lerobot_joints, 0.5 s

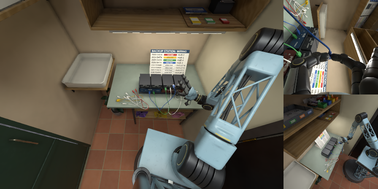R joints 15 49 -5 129 -94 -97 -3, 568 107 244, 26 97 4, -8 -2 100, 3, tips 0 -16 158, 30 126 155, 0 10 159, -30 126 156. Torso joints 598. Base. Camera 8 223 896, 53 16 -83, 28 -96 0
{"j1.pos": 15.4, "j2.pos": 49.4, "j3.pos": -5.2, "j4.pos": 128.7, "j5.pos": -93.7, "j6.pos": -96.5, "j7.pos": -2.7, "grip.pos": 2, "thumb_x.pos": 0.0, "thumb_y.pos": -16.2, "thumb_z.pos": 157.7, "index_x.pos": 30.3, "index_y.pos": 126.4, "index_z.pos": 155.4, "middle_x.pos": 0.0, "middle_y.pos": 10.4, "middle_z.pos": 158.5, "ring_x.pos": -30.3, "ring_y.pos": 125.8, "ring_z.pos": 155.6, "t1.pos": 597.7, "forward.pos": 0.0, "left.pos": 0.0, "turn_left.pos": 0.0}

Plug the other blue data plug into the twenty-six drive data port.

{"j1.pos": 19.7, "j2.pos": 63.0, "j3.pos": -6.7, "j4.pos": 117.5, "j5.pos": -93.2, "j6.pos": -97.2, "j7.pos": -0.5, "grip.pos": 0, "thumb_x.pos": 0.0, "thumb_y.pos": 1.8, "thumb_z.pos": 145.4, "index_x.pos": 30.3, "index_y.pos": 126.4, "index_z.pos": 155.4, "middle_x.pos": 0.0, "middle_y.pos": -16.3, "middle_z.pos": 140.8, "ring_x.pos": -30.3, "ring_y.pos": 125.8, "ring_z.pos": 155.4, "t1.pos": 597.5, "forward.pos": 0.0, "left.pos": 0.0, "turn_left.pos": 0.0}
